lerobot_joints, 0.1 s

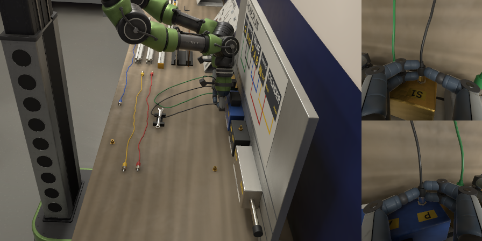R joints -19 24 54 -24 -86 -72, 564 -67 78, -3 25 -97, -7 96 25, 6, tips 0 -12 128, 12 11 130, -12 11 130. L joints -19 24 54 -25 -85 -71, 567 61 78, -1 -25 -97, 8 96 -25, 6, tips 0 12 127, 12 -12 130, -12 -11 130. Torso joints 823. Base. Camera 389 -1230 826, 3 81 -58, 100 1 5
{"right_j1.pos": -18.8, "right_j2.pos": 24.1, "right_j3.pos": 54.0, "right_j4.pos": -24.4, "right_j5.pos": -85.7, "right_j6.pos": -72.4, "right_grip.pos": 5, "right_thumb_x.pos": 0.0, "right_thumb_y.pos": -12.2, "right_thumb_z.pos": 127.5, "right_index_x.pos": 11.5, "right_index_y.pos": 10.6, "right_index_z.pos": 130.0, "right_middle_x.pos": -11.5, "right_middle_y.pos": 11.3, "right_middle_z.pos": 129.5, "left_j1.pos": -19.4, "left_j2.pos": 23.9, "left_j3.pos": 54.4, "left_j4.pos": -24.7, "left_j5.pos": -85.3, "left_j6.pos": -71.1, "left_grip.pos": 5, "left_thumb_x.pos": 0.0, "left_thumb_y.pos": 11.9, "left_thumb_z.pos": 127.3, "left_index_x.pos": 11.5, "left_index_y.pos": -11.5, "left_index_z.pos": 130.0, "left_middle_x.pos": -11.5, "left_middle_y.pos": -11.3, "left_middle_z.pos": 130.3, "t1.pos": 822.7, "forward.pos": 0.0, "left.pos": 0.0, "turn_left.pos": 0.0}

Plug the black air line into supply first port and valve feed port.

{"right_j1.pos": -18.2, "right_j2.pos": 27.0, "right_j3.pos": 49.9, "right_j4.pos": -24.6, "right_j5.pos": -84.1, "right_j6.pos": -72.1, "right_grip.pos": 0, "right_thumb_x.pos": 0.0, "right_thumb_y.pos": -0.8, "right_thumb_z.pos": 120.5, "right_index_x.pos": 11.5, "right_index_y.pos": 1.0, "right_index_z.pos": 124.6, "right_middle_x.pos": -11.5, "right_middle_y.pos": 1.3, "right_middle_z.pos": 124.4, "left_j1.pos": -18.9, "left_j2.pos": 26.8, "left_j3.pos": 50.1, "left_j4.pos": -24.8, "left_j5.pos": -83.4, "left_j6.pos": -70.7, "left_grip.pos": 0, "left_thumb_x.pos": 0.0, "left_thumb_y.pos": 0.0, "left_thumb_z.pos": 120.2, "left_index_x.pos": 11.5, "left_index_y.pos": -1.0, "left_index_z.pos": 124.3, "left_middle_x.pos": -11.5, "left_middle_y.pos": -0.5, "left_middle_z.pos": 124.4, "t1.pos": 822.7, "forward.pos": 0.1, "left.pos": 0.0, "turn_left.pos": 0.0}
